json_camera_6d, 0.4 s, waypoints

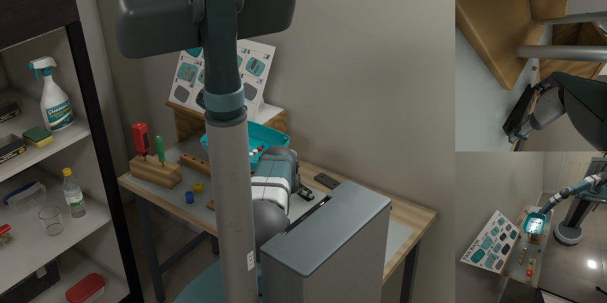R 253 128 1931, 65 32 69, -56 -41 72, 70, tips 16 -11 123, 15 105 124, 6 43 74. Base. Camera 1194, -7 -84 -54
{"arm": {"position": [0.253, 0.128, 1.931], "rotation": [-0.516, 0.852, 0.092, -0.556, -0.415, 0.721], "gripper": 0.070, "thumb": [0.016, -0.011, 0.123], "index": [0.015, 0.105, 0.124], "middle": [0.006, 0.043, 0.074]}, "base": [0.000, 0.000, 0.000]}

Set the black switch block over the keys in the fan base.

{"arm": {"position": [0.253, 0.128, 1.931], "rotation": [-0.516, 0.852, 0.093, -0.555, -0.415, 0.721], "gripper": 0.058, "thumb": [0.016, -0.002, 0.124], "index": [0.015, 0.097, 0.126], "middle": [0.006, 0.043, 0.074]}, "base": [-0.001, 0.000, 0.000]}
